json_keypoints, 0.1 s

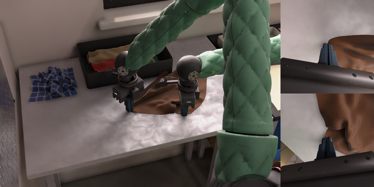R 584 270 14, 2 0 -100, 100 -6 2, 2. L 625 472 14, 2 -2 -100, 57 -82 3, 1. Camera -356 519 943, 75 -7 -66, -9 -100 0
{"right": {"points": [580.8, 270.5, 133.8, 572.6, 270.9, 13.6, 594.4, 269.5, 14.1]}, "left": {"points": [622.8, 474.9, 134.1, 630.7, 463.6, 14.4, 618.5, 481.2, 13.8]}}

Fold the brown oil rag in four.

{"right": {"points": [582.2, 272.1, 156.3, 573.0, 272.9, 36.3, 593.0, 271.9, 36.4]}, "left": {"points": [616.8, 480.7, 156.4, 623.9, 471.8, 36.5, 611.1, 487.2, 36.3]}}
